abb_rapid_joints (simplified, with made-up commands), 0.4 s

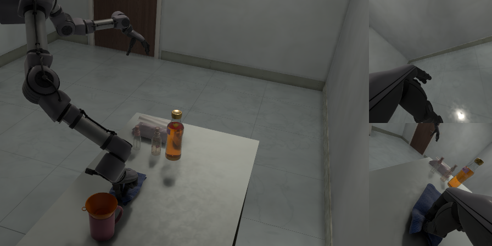R joints -16 50 59 109 -57 -105, 237 -556 21, 3 3 -100, 65 76 4, 5, tips 14 32 126, 21 52 126, 5 51 127, -11 40 66, -27 37 60. L joints 22 19 72 22 -58 -7, 594 425 161, 0 0 -100, -100 0 0, 96, tips 15 12 123, 26 -105 124, 5 -106 125, -16 -106 122, -40 -102 103. Torso joints 552. Base. Camera -48 -1606 953, 38 78 -50, 92 -39 9
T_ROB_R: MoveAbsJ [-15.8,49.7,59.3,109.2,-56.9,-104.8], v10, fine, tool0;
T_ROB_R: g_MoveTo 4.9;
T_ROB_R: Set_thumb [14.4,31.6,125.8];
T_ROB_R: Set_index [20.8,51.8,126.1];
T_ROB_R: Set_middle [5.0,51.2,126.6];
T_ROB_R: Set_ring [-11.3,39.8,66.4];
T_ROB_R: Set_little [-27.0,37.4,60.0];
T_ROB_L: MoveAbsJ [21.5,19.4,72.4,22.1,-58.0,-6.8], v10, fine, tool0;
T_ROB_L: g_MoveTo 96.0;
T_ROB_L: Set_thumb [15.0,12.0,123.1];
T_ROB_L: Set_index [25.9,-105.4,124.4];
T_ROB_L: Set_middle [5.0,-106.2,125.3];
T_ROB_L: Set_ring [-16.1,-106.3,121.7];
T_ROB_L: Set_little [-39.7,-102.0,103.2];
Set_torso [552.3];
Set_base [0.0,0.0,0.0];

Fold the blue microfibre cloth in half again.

T_ROB_R: MoveAbsJ [-18.3,50.7,63.9,107.6,-54.6,-100.2], v50, fine, tool0;
T_ROB_R: g_MoveTo 0.0;
T_ROB_R: Set_thumb [19.3,71.7,107.6];
T_ROB_R: Set_index [18.8,31.9,117.1];
T_ROB_R: Set_middle [5.0,35.9,116.1];
T_ROB_R: Set_ring [-11.3,39.9,61.7];
T_ROB_R: Set_little [-27.0,37.5,55.3];
Set_base [0.1,0.1,0.0];
